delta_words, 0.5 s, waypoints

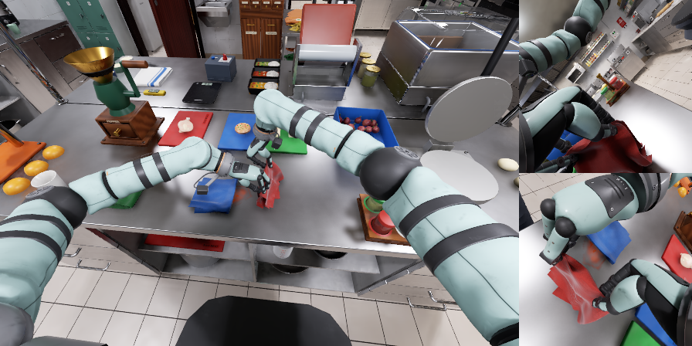R 16 464 418, 45 89 -6, -88 45 12, 0, tips 12 28 105, 17 40 105, 4 41 105. L 4 464 325, 45 89 -6, -89 45 11, 0, tips 10 -28 105, 14 -41 105, 4 -42 105. Base. Head 6 46. Camera 1425, -1 77 64, 100 1 0

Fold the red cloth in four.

R left 4 tipaway 0 close 1t503518494i500489495m500495497 L left 4 tipaway 0 close 1t504481493i502512495m500505497 B500501500 E501500
